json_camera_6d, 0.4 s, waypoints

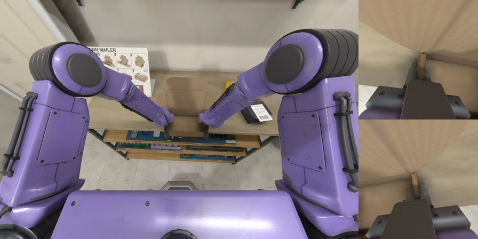R 150 -5 728, 2 1 100, 100 2 -2, 13. L -75 -4 743, 2 3 100, 100 2 -2, 13. Base. Head 0 57. Camera 1496, 0 -54 -84
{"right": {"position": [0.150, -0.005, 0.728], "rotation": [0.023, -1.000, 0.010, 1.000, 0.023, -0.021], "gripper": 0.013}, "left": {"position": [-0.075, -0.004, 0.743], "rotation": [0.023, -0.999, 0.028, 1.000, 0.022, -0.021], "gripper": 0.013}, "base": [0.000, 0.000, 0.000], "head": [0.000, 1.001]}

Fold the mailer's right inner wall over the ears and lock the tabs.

{"right": {"position": [0.148, -0.001, 0.739], "rotation": [0.026, -1.000, 0.014, 1.000, 0.025, -0.014], "gripper": 0.011}, "left": {"position": [-0.076, 0.000, 0.750], "rotation": [0.033, -0.999, 0.014, 0.999, 0.033, -0.021], "gripper": 0.011}, "base": [0.000, 0.000, 0.000], "head": [0.002, 0.999]}
